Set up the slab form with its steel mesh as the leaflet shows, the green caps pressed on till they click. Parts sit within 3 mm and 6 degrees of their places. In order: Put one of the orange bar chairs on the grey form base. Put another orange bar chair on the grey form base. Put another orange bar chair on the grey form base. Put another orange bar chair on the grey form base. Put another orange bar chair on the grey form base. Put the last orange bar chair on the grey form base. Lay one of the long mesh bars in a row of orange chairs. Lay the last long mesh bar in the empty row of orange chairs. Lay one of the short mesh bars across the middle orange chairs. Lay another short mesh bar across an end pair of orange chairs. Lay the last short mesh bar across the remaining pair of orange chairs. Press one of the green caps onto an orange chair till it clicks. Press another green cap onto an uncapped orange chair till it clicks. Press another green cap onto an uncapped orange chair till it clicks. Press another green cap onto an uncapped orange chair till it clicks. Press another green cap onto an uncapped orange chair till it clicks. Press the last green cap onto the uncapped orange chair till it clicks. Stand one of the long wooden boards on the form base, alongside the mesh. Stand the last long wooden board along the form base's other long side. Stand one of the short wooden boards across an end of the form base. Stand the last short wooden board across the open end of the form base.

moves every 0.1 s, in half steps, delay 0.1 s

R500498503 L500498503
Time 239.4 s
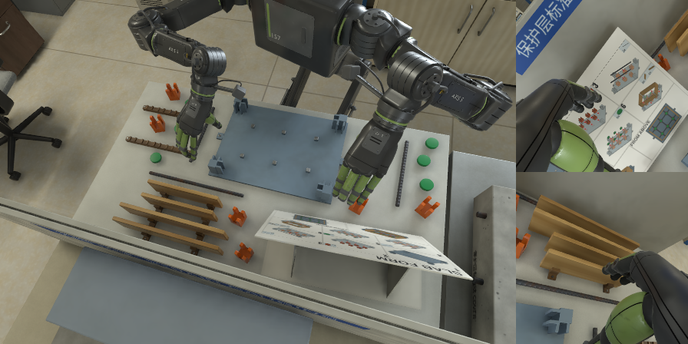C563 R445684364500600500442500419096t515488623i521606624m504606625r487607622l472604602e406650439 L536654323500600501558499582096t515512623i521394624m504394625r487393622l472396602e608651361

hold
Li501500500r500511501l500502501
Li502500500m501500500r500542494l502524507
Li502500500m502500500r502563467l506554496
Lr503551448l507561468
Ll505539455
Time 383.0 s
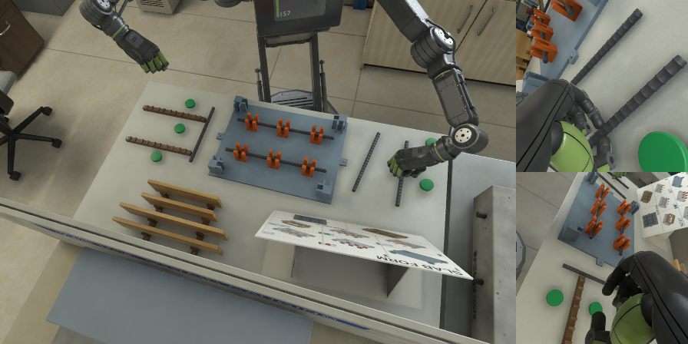C563 R400681432501600499588499453012t518528606i517566608m507543574r490540566l478539559e385649512 L589730356492596474595499470002t517467607i518443608m507456574r490460566l479461560e608676430

Lt503482488i504516488
Lt503481488i504517488m500500497r500500497l501500497
Lt502480489i504519488m500500497r500500497
L502498501m500500497r500500497l501499497
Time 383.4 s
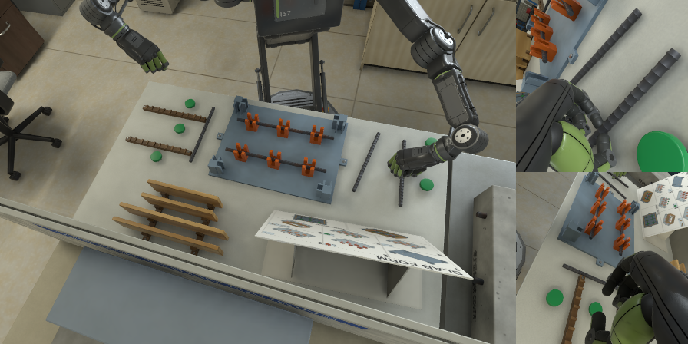C563 R400681432501600499588499453012t518528606i517566608m507543574r490540566l478539559e385649512 L589730356492596474595500470001t518465605i519443607m507456571r490460563l479461557e608676430

L503486502m500500497r500500497
L500470503i504519487m500500497r500500497l500500498
L489444505500500500500t501483490i503518488m500500497l500500498
L474426508t501487493i503514491m500500497r500499497l500500498
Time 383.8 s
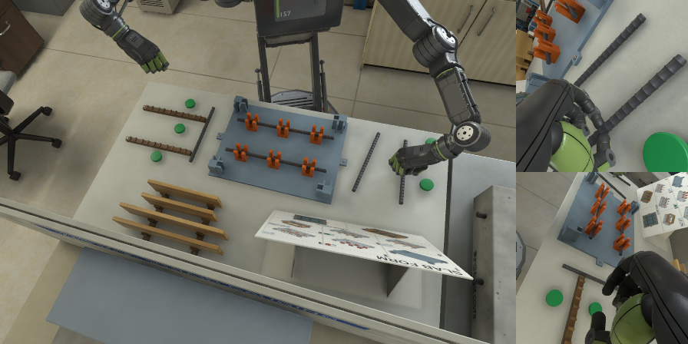C563 R401681432501600500588499453012t518528606i517566608m507543574r490540566l478539559e385649512 L589727357492596474595499470000t518465606i519443608m507456567r490460559l479460554e609675431

L447424516m500500497l500499498e525484510
L422436522503498500500t502485491i503516489m500500497
L406450528t502483490i504518488m500499498r499499499l500499499
L401462527t502481488i504519486l500499499
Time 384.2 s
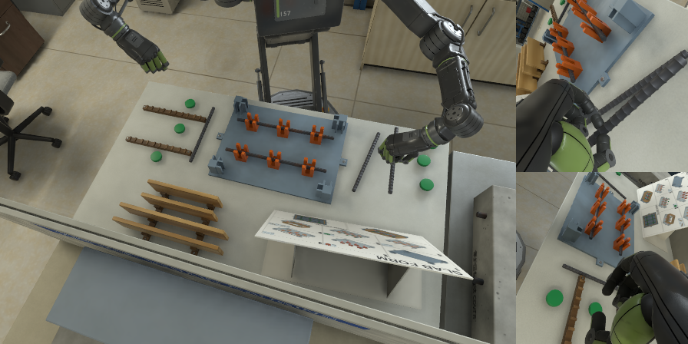C563 R401681432501600499588499453012t518528606i517566608m507543574r490540566l478539559e385649512 L576713360494597475596499471000t518465606i518443608m507456563r491459557l479459552e614672433

L398470528502500501500r499499499
L397476529503500500500r500498499
L397480529503500500500e476498482
L396482528
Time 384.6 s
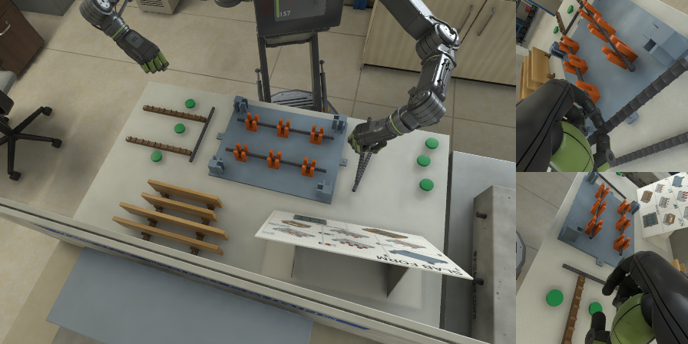C563 R400681432501600500588499453012t518528606i517566608m507543574r490540566l478539559e385649512 L554707366494597477596498471000t518465606i519443608m507455563r490457556l478459551e611674432

L397486529502500501500
L397490529
L394492530503500500500
L397494529503498500500
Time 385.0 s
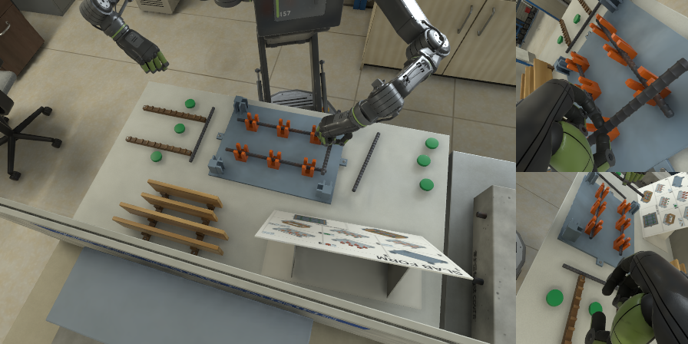C563 R400681432501600499588499453012t518528606i517566608m507543574r490540566l478539559e385649512 L531705372495597478596499471000t518464606i519443608m507455563r490457556l478459551e604674428

L396498531e448496477
L396500531502500501500
L403504528502500501500
L410510526
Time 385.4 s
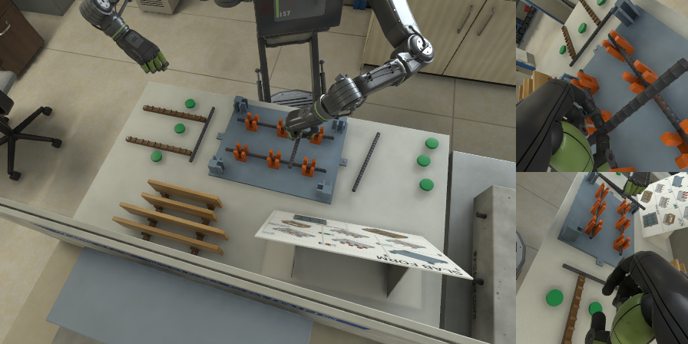C563 R400681432501600499588499453012t518528606i517566608m507543574r490540566l478539559e385649512 L509706378495598480596499472000t518464606i519443608m507455563r490457556l478459551e592674423

L434518519502500501500
L459520512503500500500
L484512505t502482489i504520485
hold
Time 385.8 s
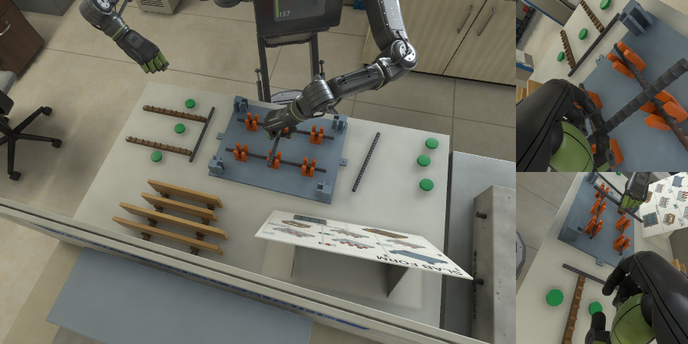C563 R400681432501600499588499453012t518528606i517566608m507543574r490540566l478539559e385649512 L496710381496598481596499472000t518464606i519443608m507455563r490457556l478459551e582676421

hold
L503496502499500502500
hold
hold
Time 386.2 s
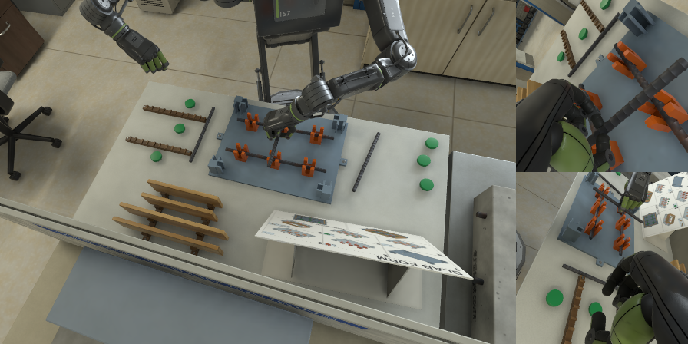C563 R401681432501600499588499453012t518528606i517566608m507543574r490540566l478539559e385649512 L496710382495598481596499472000t518465606i519443608m507455563r490457556l478459551e581677421

L500502500
L500508500
L500514500
L502518501
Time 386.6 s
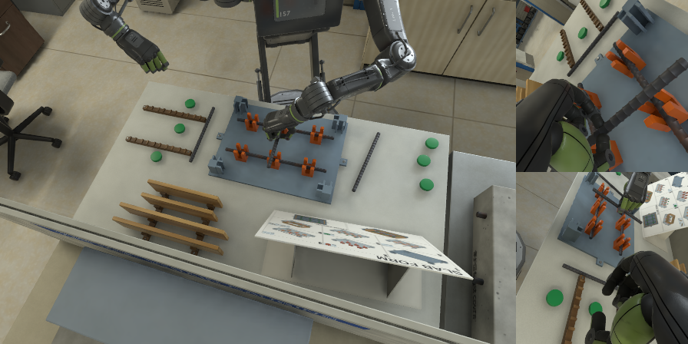C563 R400681432501600499588499453012t518528606i517566608m507543574r490540566l478539559e385649512 L495711381495598481596499472000t518465606i519443608m507455563r490457556l478459551e581677421

L502522501
L502522501
L502522501
L503522502
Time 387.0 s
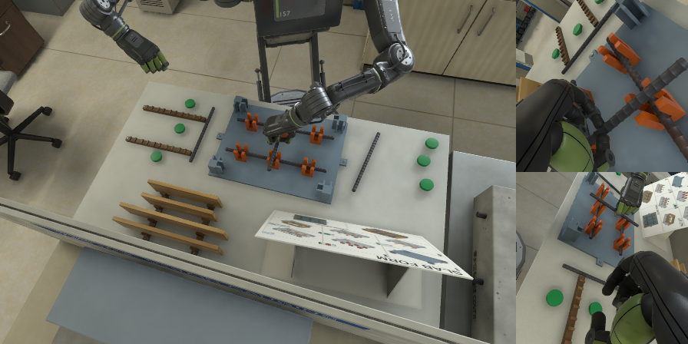C563 R400681432501600499588499453012t518528606i517566608m507543574r490540566l478539559e385649512 L495717381495598481596499472000t518465606i519443608m507455563r490457556l478459551e581680422

L503518502
L502512501
hold
L502500501
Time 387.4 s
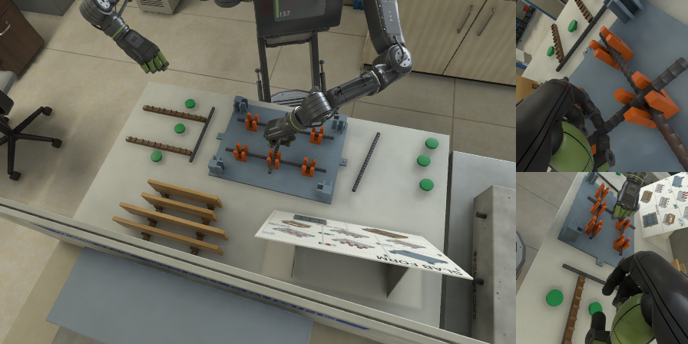C563 R401681432501600499588499453012t518528606i517566608m507543574r490540566l478539559e385649512 L495721381495598481596499472000t518465606i519443608m507455563r490457556l478459551e581682423

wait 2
L502498501t501491496i502511493
Lt501500500i500501500
Lt500502500i500498500
L502498501t500504500i500496500
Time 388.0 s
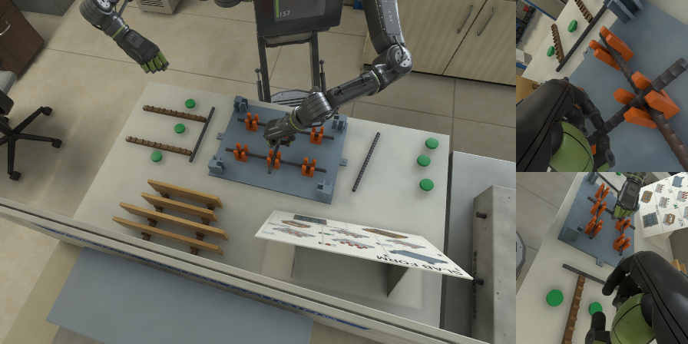C563 R400681432501600499588499453012t518528606i517566608m507543574r490540566l478539559e385649512 L495720381495598481596499472001t517465606i518443608m507455563r490457556l478459551e581682423

Lt499508501i499491499m500501503r500501502l500501501
Lt500509501i499491499m500501506r500504503l501503503
Lt500503500i499495500r500501505l500502505
R504496498t500499500i500501500 L502494501m500500506r500501503
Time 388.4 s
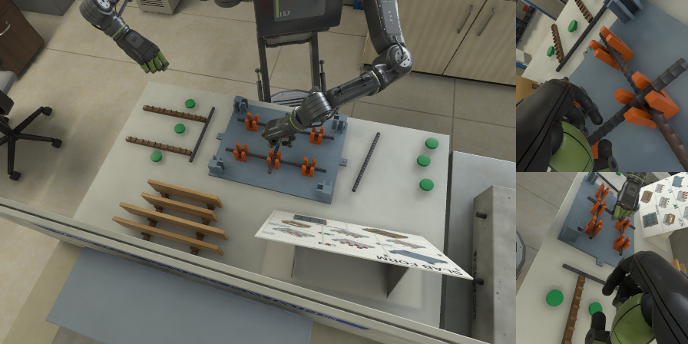C563 R400681432501600499588499453012t518528606i517566608m507543574r490540566l478539559e385649512 L495721381495598481596499472013t517473607i518435607m507456565r490458557l478460552e581682423

R513496489499496502500 L502478501m499500506r500499505l500500502
R525496476496494502500 L502458501500496500500t500499500l500499503
R539494457495492504500 L509434501503488500500r500499503
R551494443495492504500 L518414503506482499500m500500501r500500502e517452487
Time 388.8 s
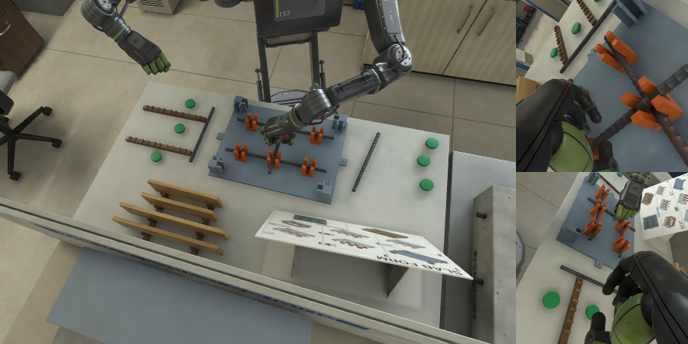C563 R403681429500600498589499455013t518527606i517567608m507543574r490540566l478539559e384649510 L495716381495598481596499473013t517473606i517433608m506456573r490459563l478461556e581680422

R559500432495492504500 L533402509506478499500l501500501
R563510427494494501500 L549406514506476499500
R563526430494494501500 L568416519506476499500m500500501r500501501
R560542435493492503500 L584428524506476499500l500501501
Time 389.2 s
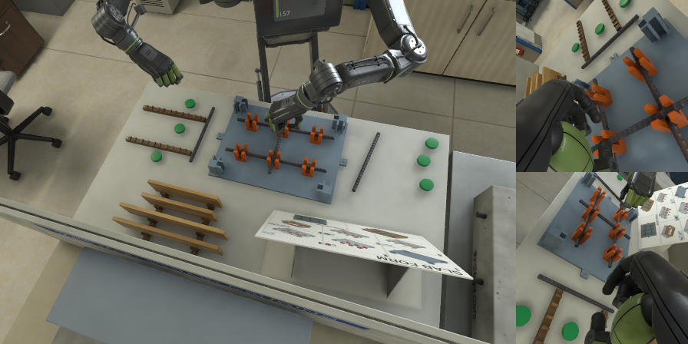C563 R414682415498600495592500460013t518527606i517567608m507543574r490540566l478539559e381649495 L502697383499599484599499488012t517472606i517433608m506456574r490459565l479460559e588671421

R550560445493492503500 L594444526506476499500
R542574456493494503500 L600456528507476500500
R530586470493494503500 L602466530507476500500e585486542
R521592478493492503500 L605474532506478499500e587486551
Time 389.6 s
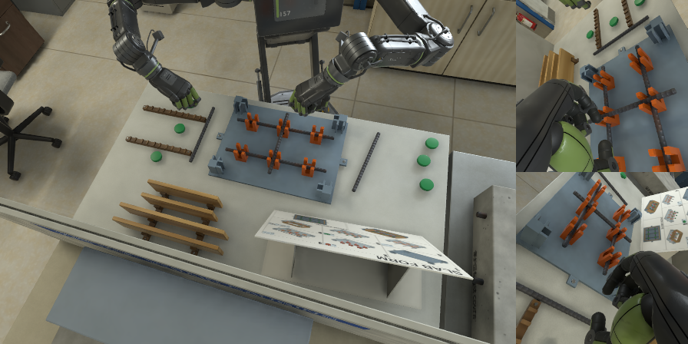C563 R425694402497600491594500465013t518527606i517567608m507543574r490540566l478539559e380650482 L521685388501599488600499506012t517472606i517433608m506456574r490460566l478461559e604666426

R512592487493492500500 L607482530504478501500
R509586494493494500500 L607488530506476502500
R503570500494494501500 L608492531507476500500
R502550501496494502500 L608494531507478500500
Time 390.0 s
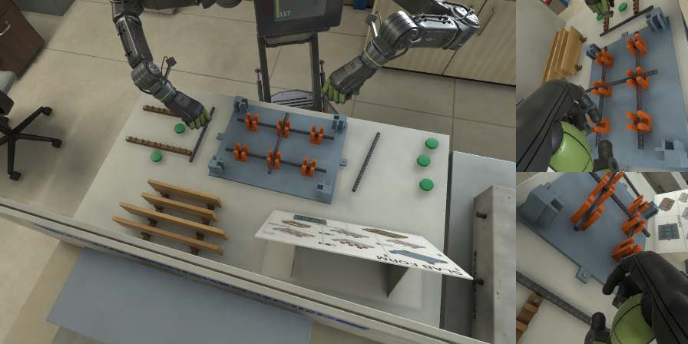C563 R428714398497599487595499470013t518527606i517567608m507543574r490540566l478539559e381652477 L543681394502600492597500524012t517472606i517433608m506456574r490460566l478461559e623665438

R502526501 L609498530506478502500
R502506501 L609500530506476502500
R500498503 L607500530504476501500
L600502528504476501500
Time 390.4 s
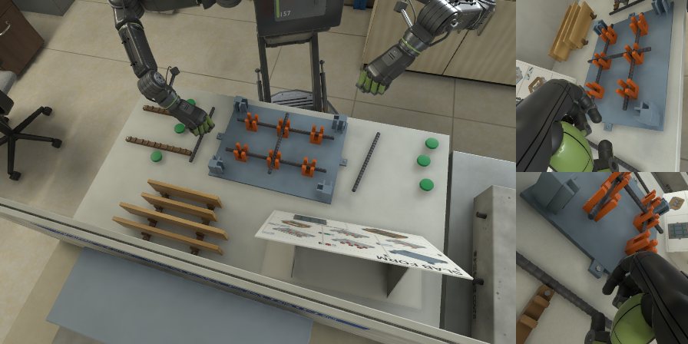C563 R428722398496599485596500473013t518527606i517567608m507543574r490540566l478539559e381653475 L567681400502600497592500540012t517472606i517433608m506456574r490460566l478461559e637664457

L584502524506476502500
L563500519506478502500
L535500510
L512500504500496500500
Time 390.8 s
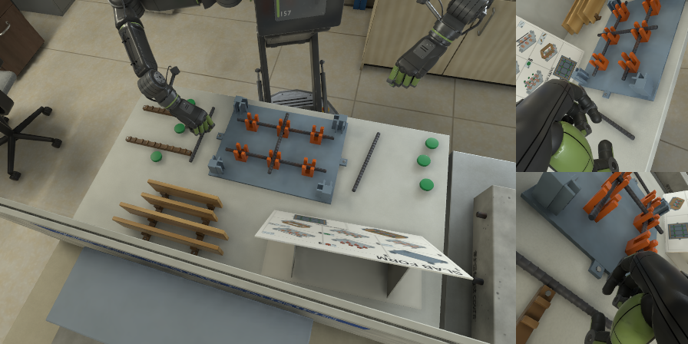C563 R428721398496599485596500473013t518527606i517567608m507543574r490540566l478539559e381653475 L585681406501600501583499555012t517472606i517433608m506456574r490460566l478461559e645661473

hold
hold
hold
R502498501
R502506501499500502500
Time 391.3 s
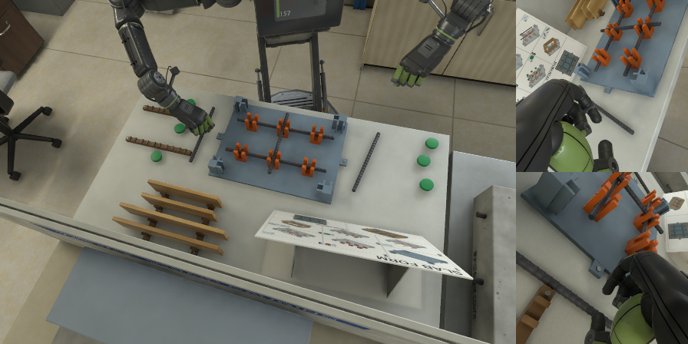C563 R428721398496599485596500473013t518527606i517567608m507543574r490540566l478539559e381653475 L586681406501600501582499557012t517472606i517433608m506456574r490460566l478461559e645661475

R502520501
R502530504t500502499i500498499
R502534501t500507497i501493497m500500498r500500498l501501499
R500530500t500505500i501495500m500500501r500500501l500500501
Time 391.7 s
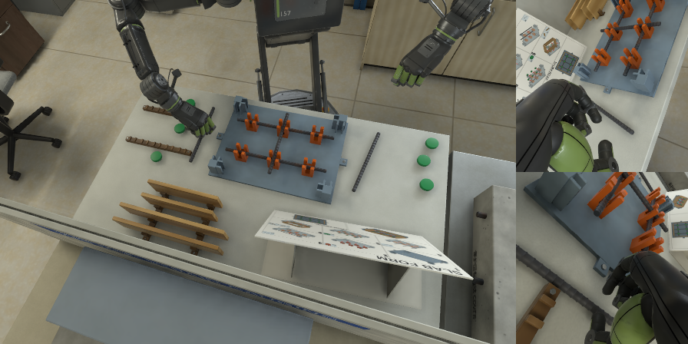C563 R428725398495599485596500473013t518527606i517567608m507543574r490540566l478539559e381653475 L586681406501600501582499557012t517472606i517433608m506456574r490460566l478461559e645661475

R500520500497500500500i500496501r500500501l500500501
R500510503i500497502
R500502503500500500500t500501501i500496501
Rt500496500i501496500
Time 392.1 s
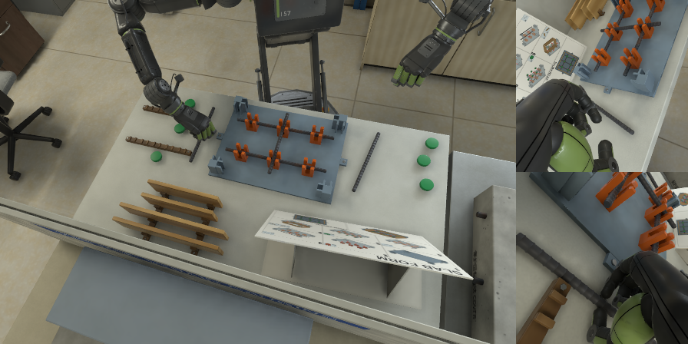C563 R428730398495599483596500473005t518532606i518561607m507543574r490540566l478539560e381654473 L586681406501600501582499557012t517472606i517433608m506456574r490460566l478461559e645661475

Rt500496500i501496500
Rt500504499i500497499m500500499
R499502502t501514495i501491495m500500497r500500497l501501498
Rt502521490i503485490l501500497
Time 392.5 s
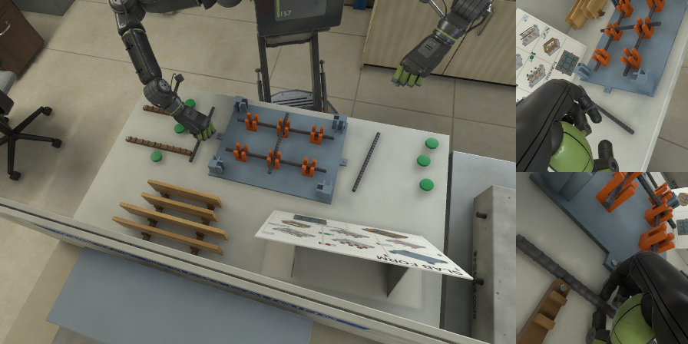C563 R428730398495599484596500473005t517530606i519557607m507543574r490540566l478539560e381654473 L586681406501600501582499557012t517472606i517433608m506456574r490460566l478461559e645661475

Rt503520488i504483488m500500497r500500497l501500497 L500498500
Ri504482488m500500497r500500497l500500497
R499494502t502518490m500500497r500500497
R499482502m500500497r500500497l500500498
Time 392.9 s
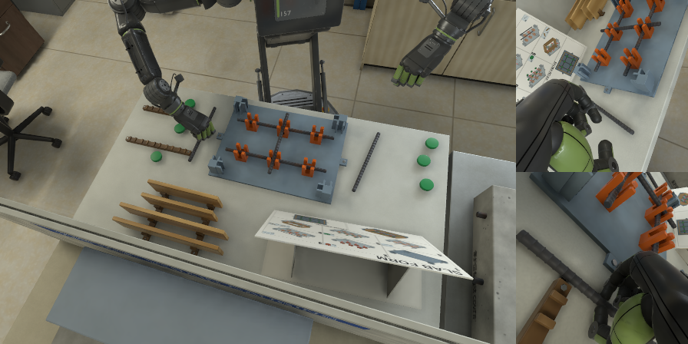C563 R428730398496599484596500473000t518536605i519557607m507543570r490540563l479539556e381654473 L586681406501600501582499557012t517472606i517433608m506456574r490460566l478461559e645661475

R503460500t502516491i504483488m500500497r500500497l501501498
R508436499t502517490i504482487m500500497l501501498
R524420495t502515492i504483489m500500497r500501497l500501498
R546416491503500500500t502517490i504482487m500500497l500500498
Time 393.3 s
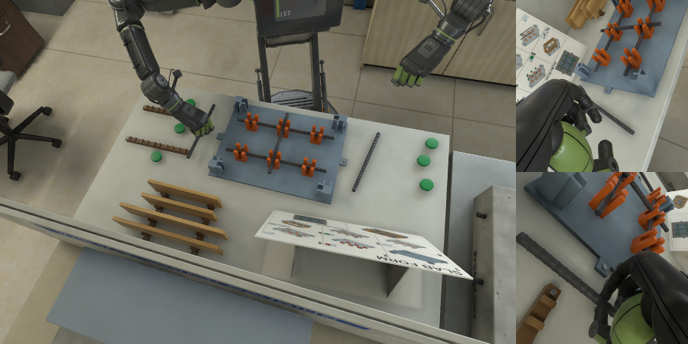C563 R429723398495599484596500473000t518536605i519557607m507543567r491540559l479540554e381653475 L586681406501600501582499557012t517472606i517433608m506456574r490460566l478461559e645661475

R568424485t502518489i504481486m500501498l500501498
R581440480m500501498r499501499l500501499
R591458477503500500500i504481486m500501499
R598472477r499501499e521508424 Le502500501
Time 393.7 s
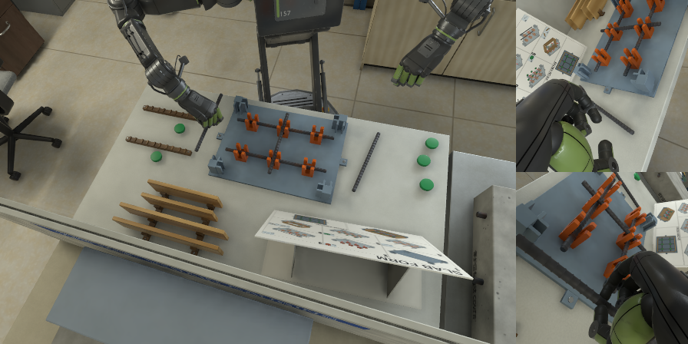C563 R442708395496599485596500473000t518536605i519557607m507544564r490541557l479541551e382654469 L586681406501600501582499557012t517472606i517433608m506456574r490460566l478461559e645661475

R597486479
R591498480500500500500
R572512486501500498500
R547522490501500498500
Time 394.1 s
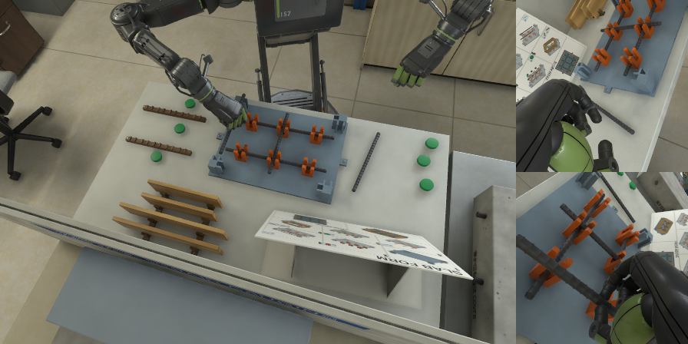C563 R462705389496599487596500473000t518536605i519557607m507545563r490542556l478542551e387656452 L586681406501600501582499557012t517472606i517433608m506456574r490460566l478461559e645661475

R522520496
R506508502
R500500503
hold
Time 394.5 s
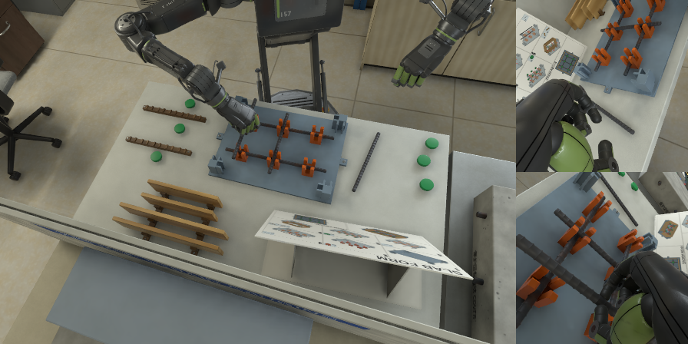C563 R469709388496599488596500473000t518536605i519557607m507545563r490542556l478542551e390658447 L586681406501600501582499557012t517472606i517433608m506456574r490460566l478461559e645661475

hold
hold
R499502502
R499510502t502517490r500501499
R499516502
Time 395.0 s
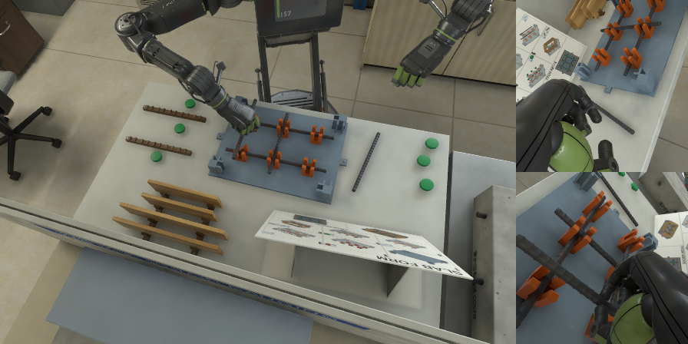C563 R469710388497599488596500473000t518536605i519557607m507545563r490542556l478542551e390658447 L586681406501600501582499557012t517472606i517433608m506456574r490460566l478461559e645661475

R499520502
R500520500
R499522502
R500522503
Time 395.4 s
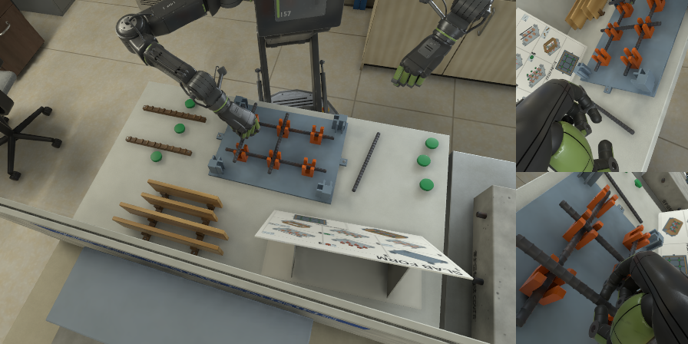C563 R469715387497599488596500473000t518536605i519557607m507545563r490543556l478542551e390659447 L586681406501600501582499557012t517472606i517433608m506456574r490460566l478461559e645661475

R500522503
R500518503
R499512502
R499504502498500499500
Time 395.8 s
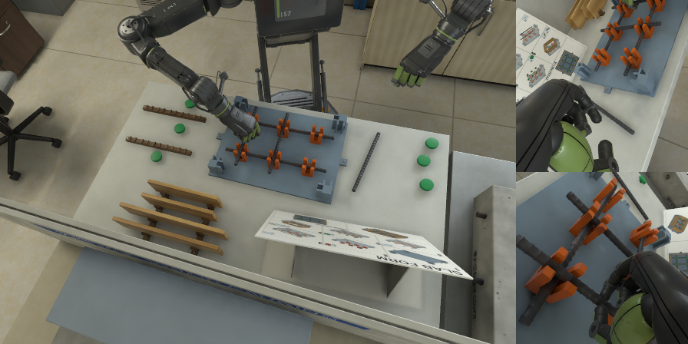C563 R469720388496599488596500473000t518536605i519557607m507545563r490543556l478542551e391661446 L586681406501600501582499557012t517472606i517433608m506456574r490460566l478461559e645661475

hold
hold
Rt501513493i503485489
Rt500505498i501494497
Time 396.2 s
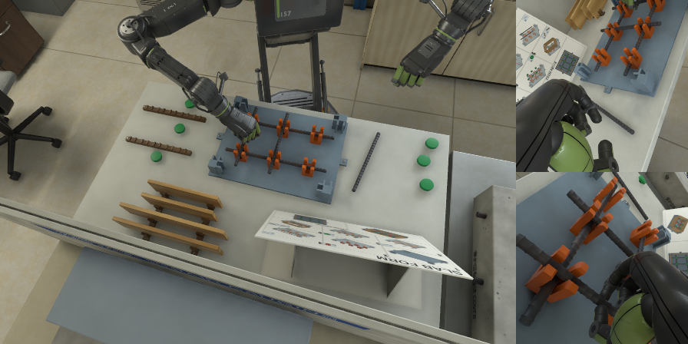C563 R469720388497599487596499473000t518536605i519557607m507545563r490543556l478542551e391661447 L586681406501600501582499557012t517472606i517433608m506456574r490460566l478461559e645661475

R499496502t500499500i500501500
Rt500497501i499503500
Rt500495501i499505500
Rt500492501i499508500m500499505r500498504l500499502
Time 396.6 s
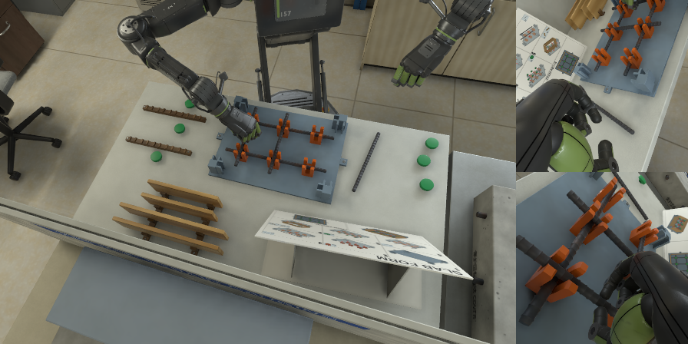C563 R469720388497599487596500473004t517533606i518559608m507545563r490543556l478542551e391661447 L586681406501600501582499557012t517472606i517433608m506456574r490460566l478461559e645661475

Rt500494500m500500506r500499504l501498505
Rt500498500i500504500m499500507r500498507l500499504
Rm499500506
Rm500499505r500500504l500500502
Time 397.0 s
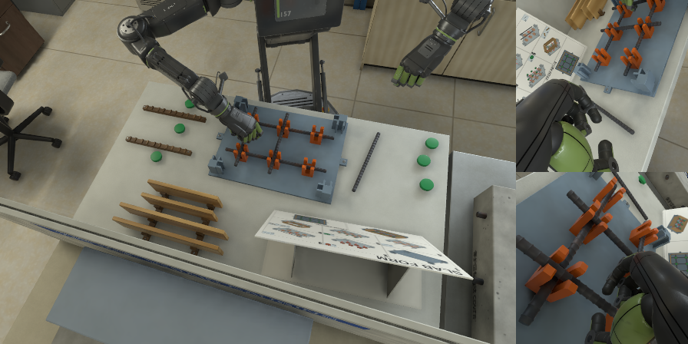C563 R469720388497599487596500473013t517527607i518567608m506544570r490541562l478540555e391661447 L586681406501600501582499557012t517472606i517433608m506456574r490460566l478461559e645661475

Ri500499500r500500502
Rr500500502l500500502
Rr500500502l500500502
hold
R499490502r500500501 L500490503
R499474502 L500474503
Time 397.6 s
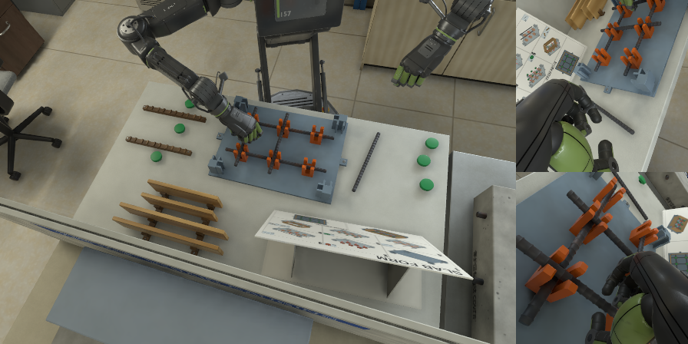C563 R469720388497599487596500473012t517528607i518566608m507543574r490540566l478540558e391661447 L586681406501600501582499557012t517472606i517433608m506456574r490460566l478461559e645661475

R513460499500502500500i500501500l501499501 L502454501
R536456494500504500500 L502436501e495484476
R564460487500504500500e531490451 L502432501e492478470
R585468482499506502500 L502440501e492478474
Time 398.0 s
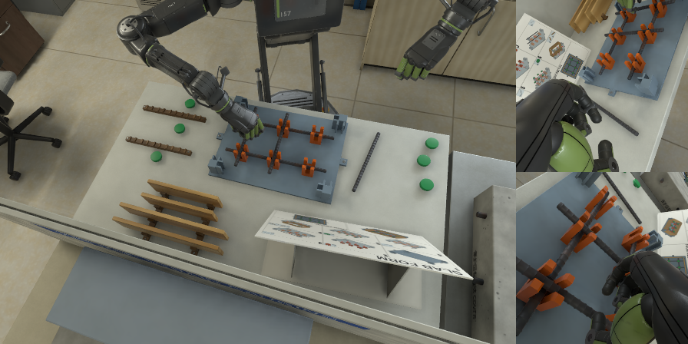C563 R472713387497599487596499471012t517528607i518566608m507543574r490540566l479539559e392660444 L586673406501600501582499557012t517472606i517433608m506456574r490460566l478461559e644659472

R600476478499506502500 L500458500e494486481
R603484481500506500500 L502480501
R603488481498506499500
R603490481497506500500
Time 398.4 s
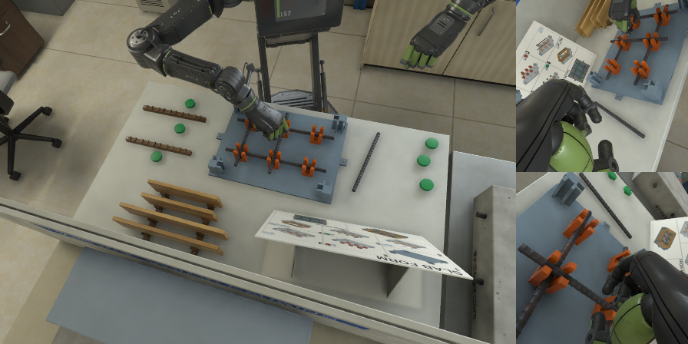C563 R492708382496599488595500468012t517528607i518567608m507543574r490540566l479539560e404659429 L587664405501600501582499557012t517472606i517433608m506456574r490460566l478461559e643656468

R601494480497504500500e587498437 L498498503
R604496479498504499500e590496444
R602500478498506499500
R601504480498506499500
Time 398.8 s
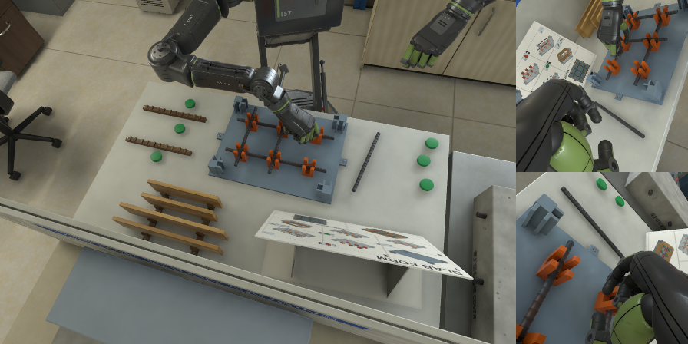C563 R515707377495599487593500464012t517528607i518567608m507543574r490540566l479539560e422659415 L587664406501600501582499557012t517472606i517433608m506456574r490460566l478461559e643656468

R601504480498506499500
R601508480497506500500
R601512480497504500500
R600518481498504499500e604508489
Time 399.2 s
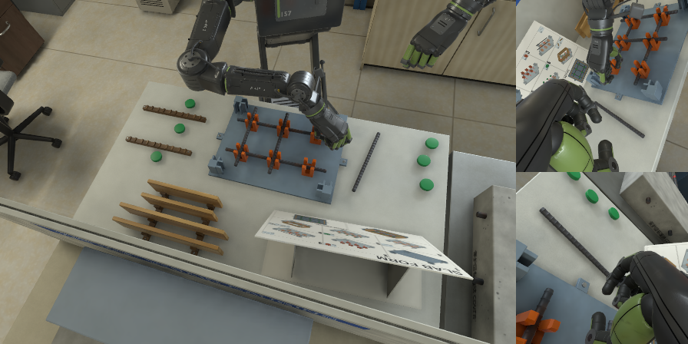C563 R537709372494599487592500460012t517528607i518567608m507543574r490540566l479539560e444661408 L587664406501600501582499557012t517472606i517433608m506456574r490460566l478461559e643656468

R596524480498506499500e604508496
R587532482497506498500e599512503
R569540486498506499500e582520510
R539542491498504499500
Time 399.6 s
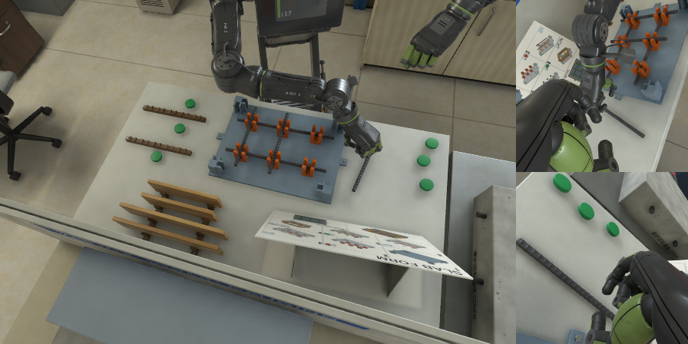C563 R558714368494599487590500456012t517528607i518567608m507543574r490540566l479539560e466663406 L587664406501600501582499557012t517472606i517433608m506456574r490460566l478461559e643656468

R515532496
R503516500498502499500
hold
hold
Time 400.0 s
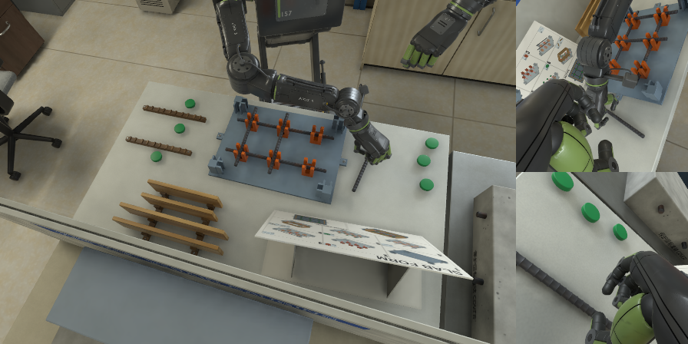C563 R564721367493599487589500454012t517528607i518567608m507543574r490540566l479539560e474666408 L587664406501600501582499557012t517472606i517433608m506456574r490460566l478461559e643656468

hold
hold
hold
R494496501 L494498501
hold
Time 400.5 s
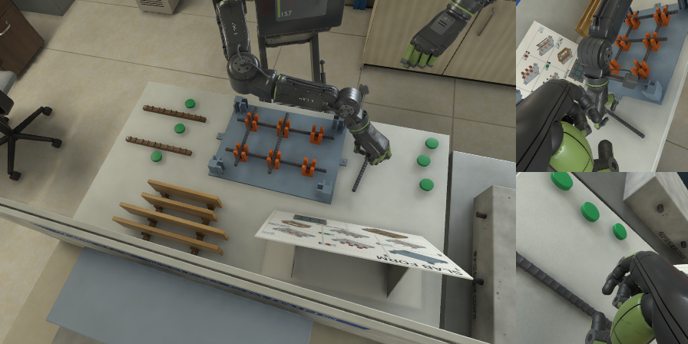C563 R564721367493599486589500454012t517528607i518567608m507543574r490540566l479539560e473666408 L587664406501600501582499557012t517472606i517433608m506456574r490460566l478461559e643656468

hold
L498496503
hold
R499500502
R499514502
R500530500t500501500
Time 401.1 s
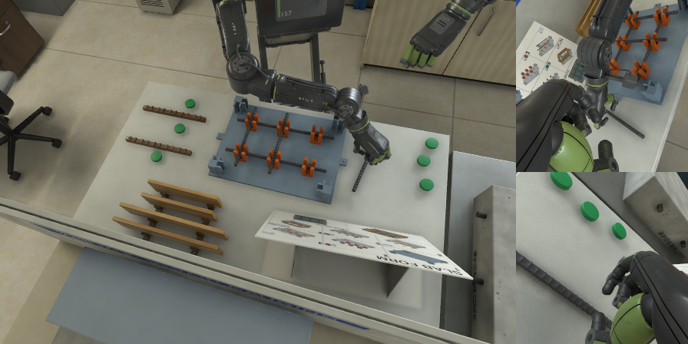C563 R564721366493599486589500454012t517528607i518567608m507543574r490540566l479539560e473666408 L587664406501600501582499557012t517472606i517433608m506456574r490460566l478461559e643656468

R500536500t500504499i500496499r500500499l500500499
R499532502t500505500i500495500r500500499l501500500
R498524503r500499500l500500501
R499514502i500496500r500500501l500500501
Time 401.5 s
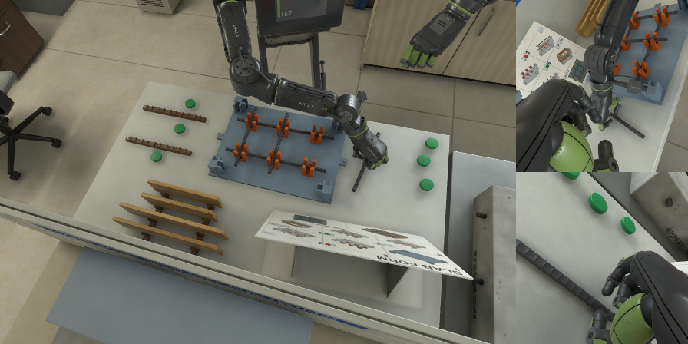C563 R564728366493599487589500454008t517531606i518564607m507543574r490540566l479539559e474670409 L587664406501600501582499557012t517472606i517433608m506456574r490460566l478461559e643656468

R499506502t500501500i500495500
hold
Rt500497500i500496501
Rt500502498i500498499r500500499l500500499
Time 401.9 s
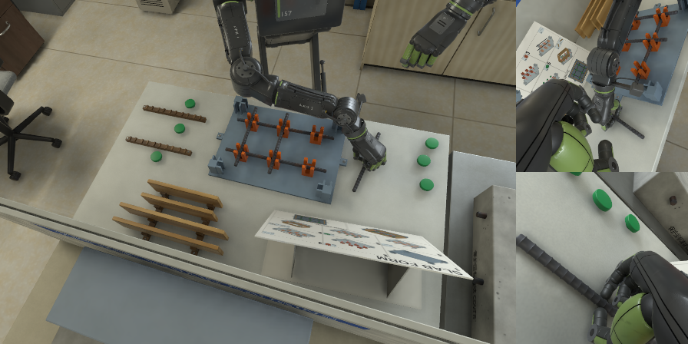C563 R564730366494599486589499454003t517533607i518559607m507543574r490540567l479539560e475672409 L587664406501600501582499557012t517472606i517433608m506456574r490460566l478461559e643656468

Rt502511495i502491495m500500498r500500497l500500498
Rt502519490i503485490m500500497l501500497
R496500502t503519489i504483489m500500497r500500497
Rt502519490i503482489m500500497r500500497l501501497
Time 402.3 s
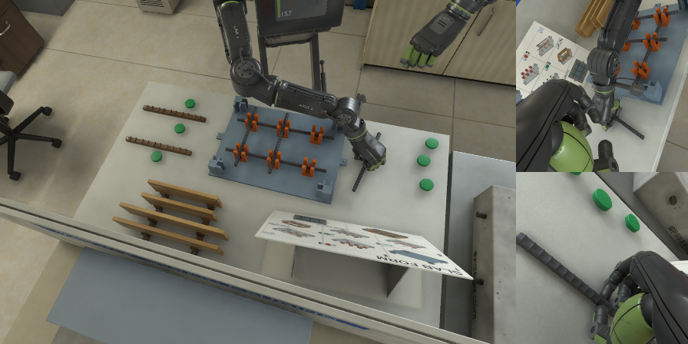C563 R564730366494599486589499454000t518536605i519557606m507543571r490540564l479539558e475672409 L587664406501600501582499557012t517472606i517433608m506456574r490460566l478461559e643656468

R498498503t502518490m500500497r500500497
R496486502m500500497r500500497l501500498
R496472502i503481488m500500497r500500497l500500498
R493444503498496499500
